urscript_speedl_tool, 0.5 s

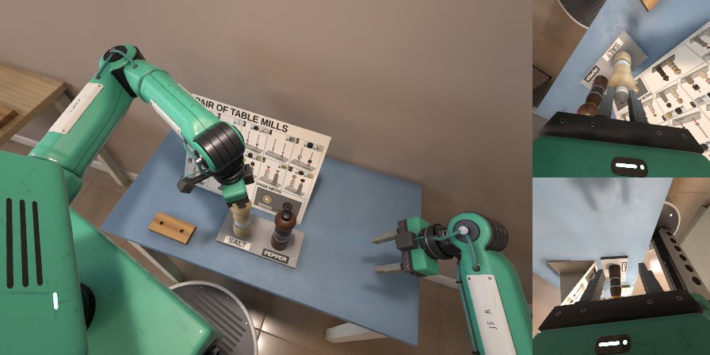R 291 624 193, -50 86 7, -15 0 -99, 60. L -40 591 318, 14 99 3, -26 1 97, 25. Base. Camera 806, 4 84 54, 100 -4 0

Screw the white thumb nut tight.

speedl(in_tool([0.000, 0.000, 0.000, 0.00, 0.00, 0.00]), a=5) # right
rq_move(117) # right
speedl(in_tool([0.000, 0.000, 0.000, 0.03, 0.01, 0.21]), a=5) # left
rq_move(168) # left
set_base([0.000, 0.000, 0.000])
